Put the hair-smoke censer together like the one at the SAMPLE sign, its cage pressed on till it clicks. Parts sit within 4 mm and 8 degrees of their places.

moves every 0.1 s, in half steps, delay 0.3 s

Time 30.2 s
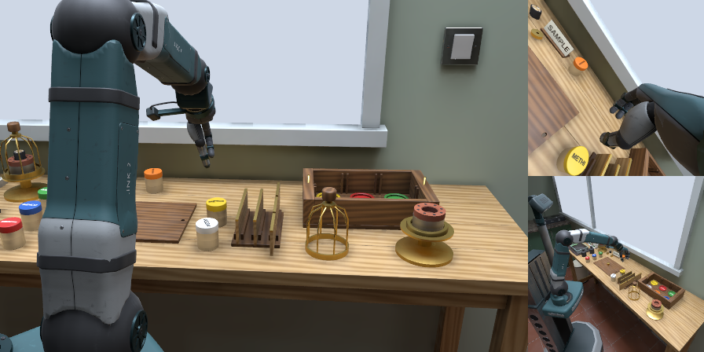C522 R464591510517599504489498599040t515519625i524574626m506574626e453513396

R383508525502472496500
R383508525502472496500
R383508525502474496500
R383510525503476498500
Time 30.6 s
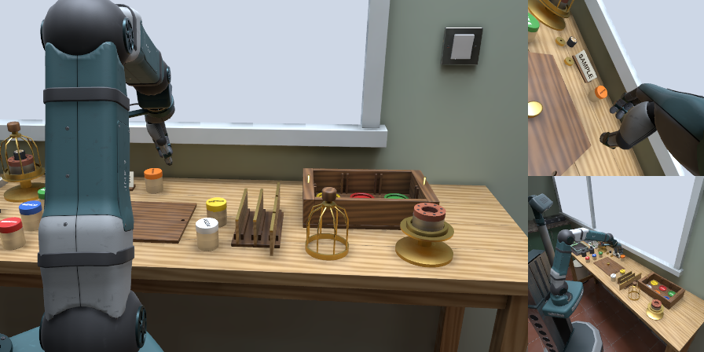C522 R440593516520598509466499594040t515519625i524574626m506574626e448515402

R385510527503476498500
R387512530503478498500
R389516534502480499500
R391522540500484500500
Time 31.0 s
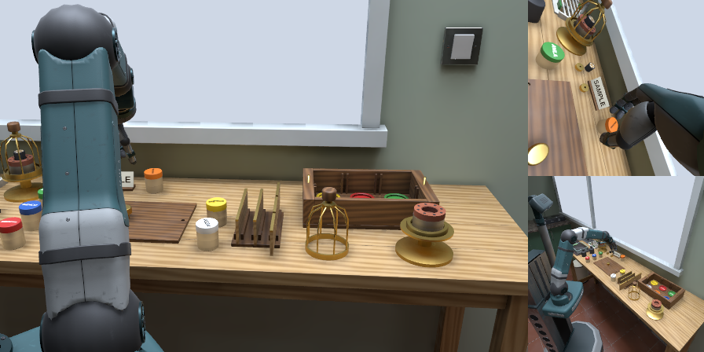C522 R417595522521597514450498586040t515519625i524574626m506574626e441520410

R394526545500486500500
R407530548503488500500
R420534549503490500500
R439536542
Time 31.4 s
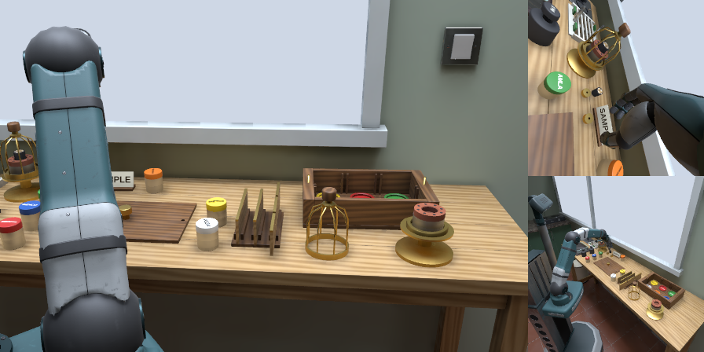C522 R395598530520596517438499579040t515519625i524574626m506574626e432529421

R458536534501498502500
R478528520
R490520510
R497510502
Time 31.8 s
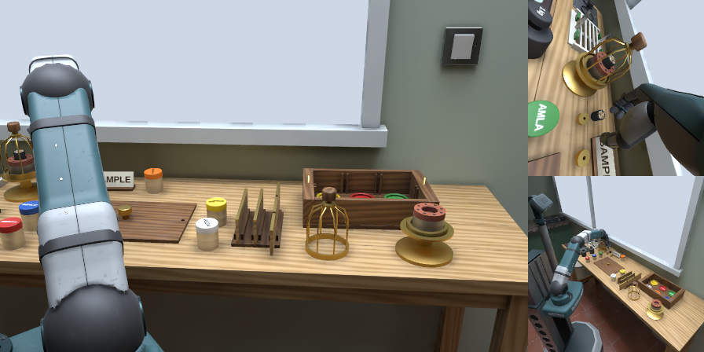C522 R380606540519596518434499575040t515519625i524574626m506574626e424543431

R500504500
hold
hold
hold
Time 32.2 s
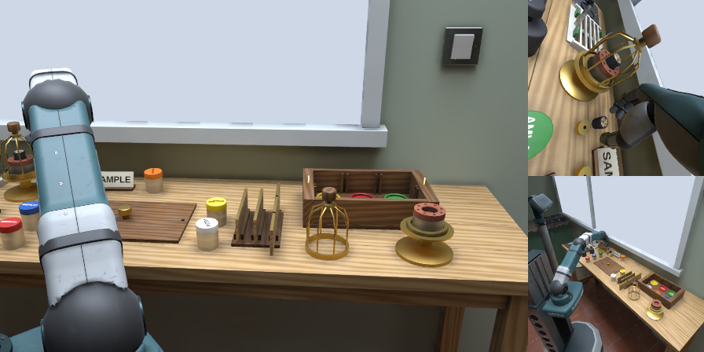C522 R378609542519596519434498575040t515519625i524574626m506574626e424545433

R500506507
R499516513
R497528517
R497536517
R498534514
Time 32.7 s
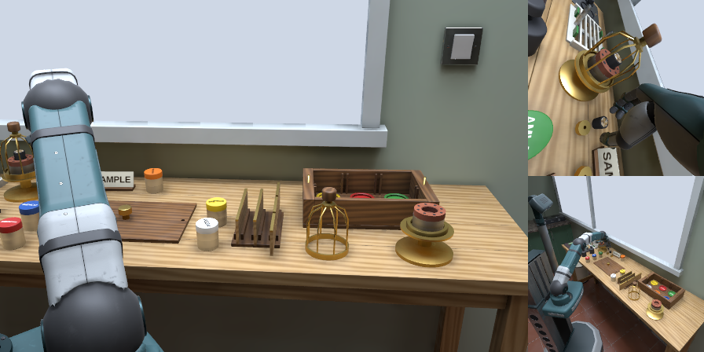C522 R378610543519596519434498575040t515519625i524574626m506574626e423547434

R497530510
R498518504
R498512501
hold
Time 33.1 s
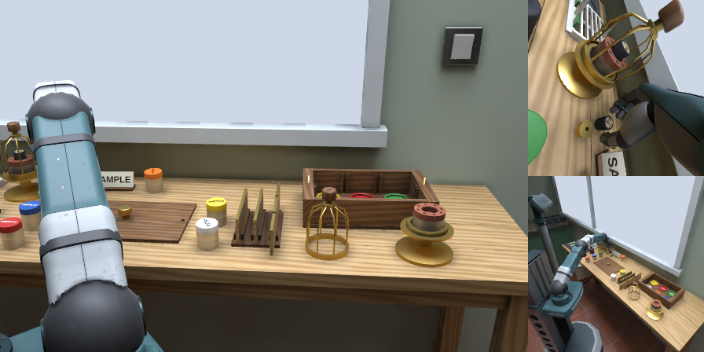C522 R377617547519596519434498575040t515519625i524574626m506574626e422552437

R500502500
hold
hold
Rt500506500i500494500m500495500
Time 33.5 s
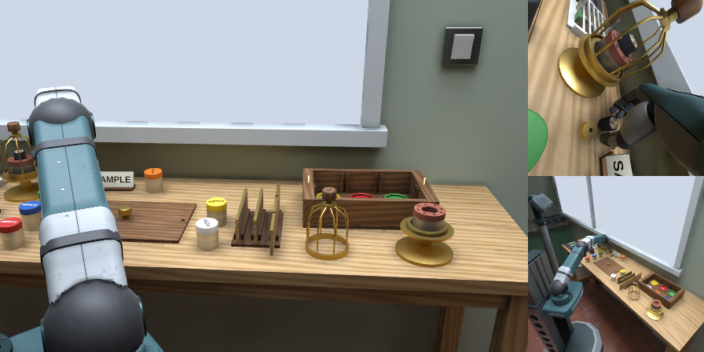C522 R377619547519596519434498575040t515519625i524574626m506574626e422553437

hold
Ri500493500m500494500
Rt500505500i500493500m500494500
Rt500505500i500493500m500495500
Rt500505500i500493500m500494500
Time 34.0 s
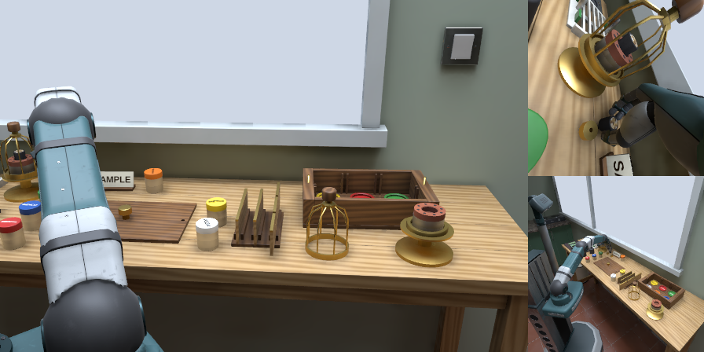C522 R377619547519596519434498575029t515524625i524568626m506569626e422553437

Rt500501500i500498500m500494500
Ri499499499m500494500
Rt500506499i499495499m500499499
Rt501513497i499492498m500498498
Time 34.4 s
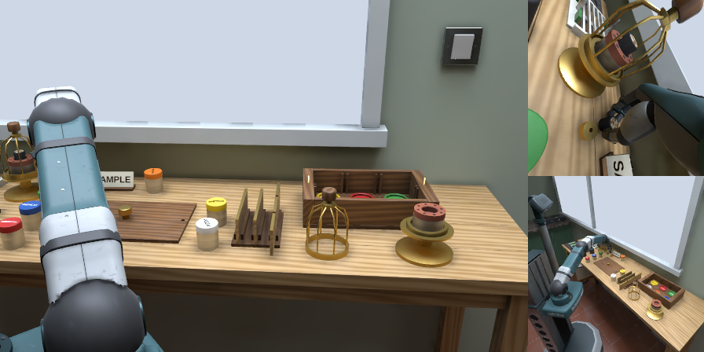C522 R377619547519596519434498575021t515526625i525563627m506562626e422553437

R500498500t501516496i499491498m500497497
R502488499
R502474496m500494498
R513452484i498491497
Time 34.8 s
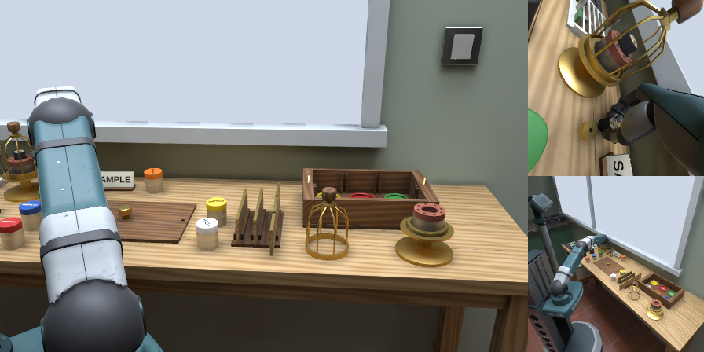C522 R377619547519596519434498575019t514527625i525562626m506562625e422553437

R523434470t503514496
R539422455500502500500
R550422446498504501500t503516496i498490497
R562428442497506500500t503517496m500493498
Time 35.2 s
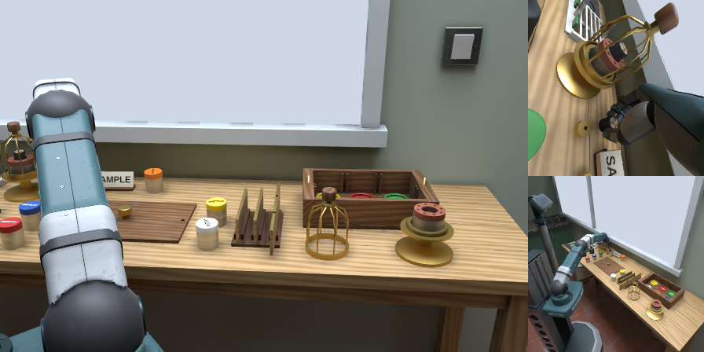C522 R379610544519596519434498575019t514528625i524562626m506562625e424546433

R570434443497508500500t503519495i498489497m500493497
R581444445500510500500
R590452447500512500500t503518495
R596462452499512498500i498489496
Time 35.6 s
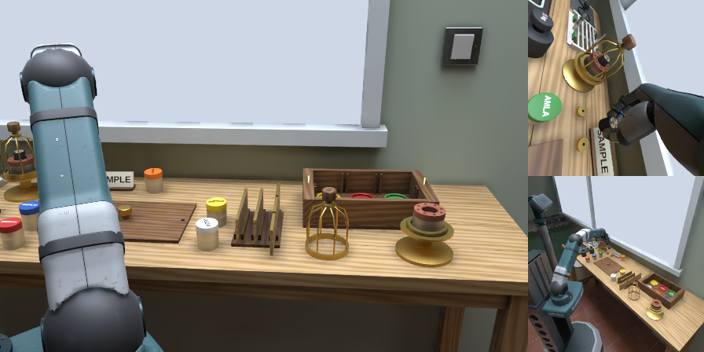C522 R391596532520596518437498578019t515528625i524562626m507561626e431529421

R601470456497514500500
R605480461497516500500
R608484463499518498500
R611490466500518500500
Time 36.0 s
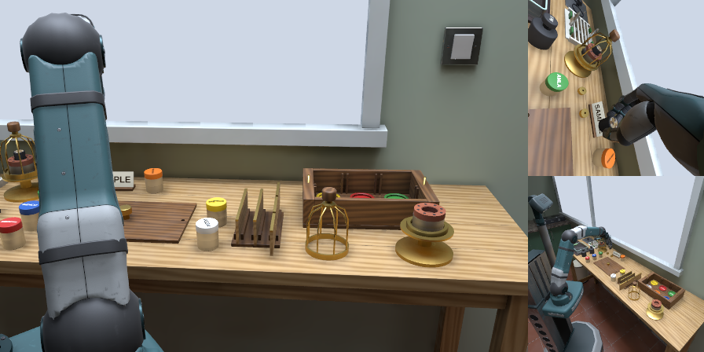C522 R410587522521596517444498583018t515528625i525561626m507561625e440518407

R612496468500520500500
R611498471499520498500
R613500473497520500500
R614502471497522500500
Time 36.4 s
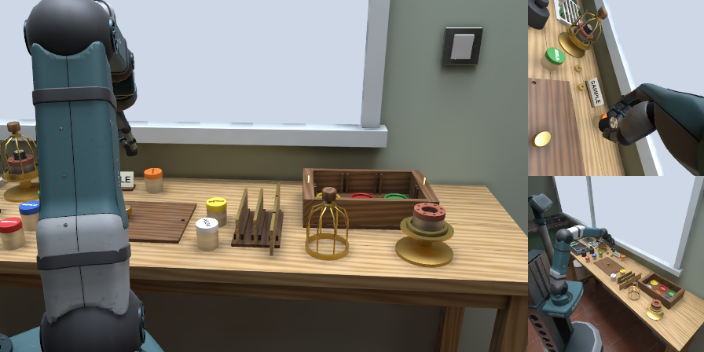C522 R432585514523596514456498590018t515528625i525561626m507561625e447513397

R613502470500522500500
R613500470500522500500
R613500470499522498500
R615500469499524498500
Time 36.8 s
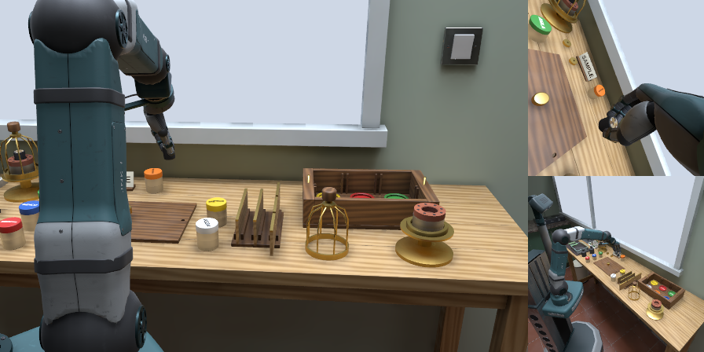C522 R454585507524597509470498595018t515528625i525561626m507561625e451511391

R614498467500524500500t504518495m499493497
R614496467500524500500
R612496465499524498500
R614496464499524498500
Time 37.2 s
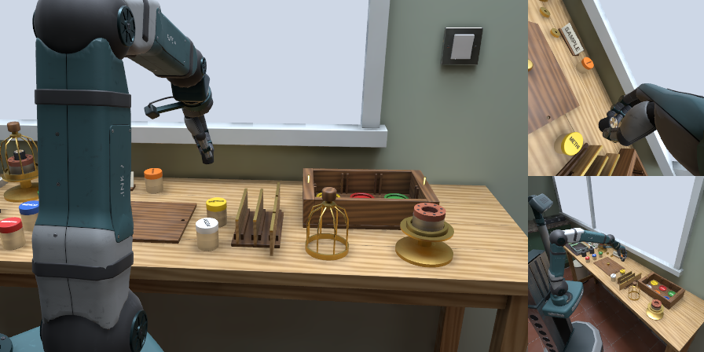C522 R476585500526597505486498599018t515528625i525561626m507561625e454510386

R613494463499524498500
R612492461500524497500
R612492461502524499500
R612492461500524500500
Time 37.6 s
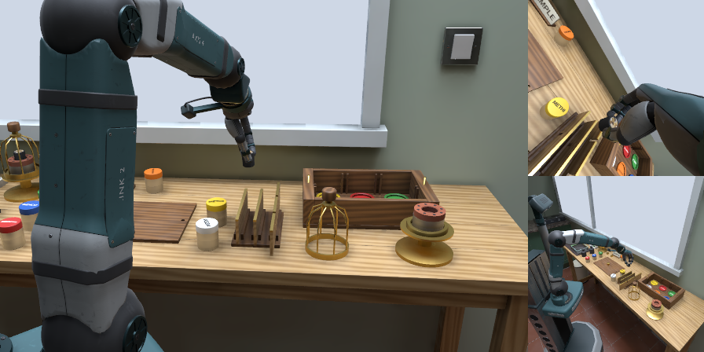C522 R499584493526597500504499600018t515528625i525561626m506561625e457509384

R611492459499524498500
R611490456499522498500
R611490456499522498500
R611492456500522500500
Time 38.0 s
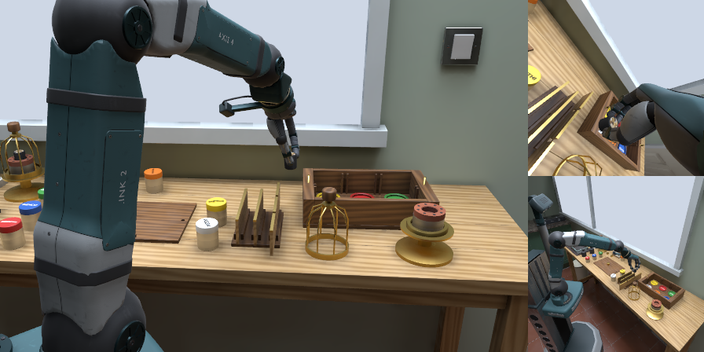C522 R520583485526597496521499598018t515528625i525561626m506561625e461510384

R609494458500522500500
R609494458502522499500
R611498456500520497500
R609506458499520498500
